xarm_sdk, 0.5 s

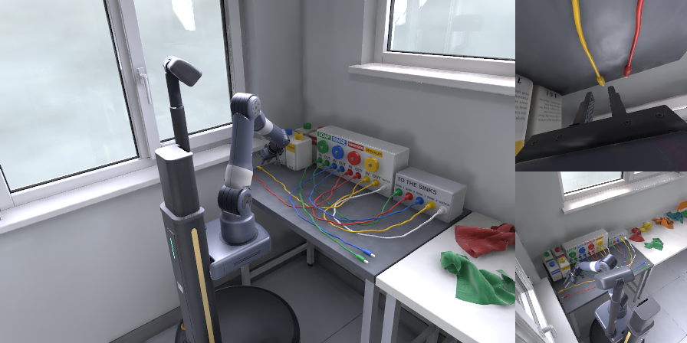R 424 285 67, 4 67 -74, -100 6 0, 28. Base. Camera -585 -1111 812, 51 75 -42, 81 -59 -6
arm.set_servo_cartesian([423.8, 285.0, 66.6, 179.9, 42.5, -93.7])
arm.set_gripper_position(216)
base.move(0.0, 0.0, 0.0)

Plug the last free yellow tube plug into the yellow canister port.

arm.set_servo_cartesian([425.0, 322.9, 35.1, 179.8, 42.5, -93.8])
base.move(-0.2, 0.0, 0.0)
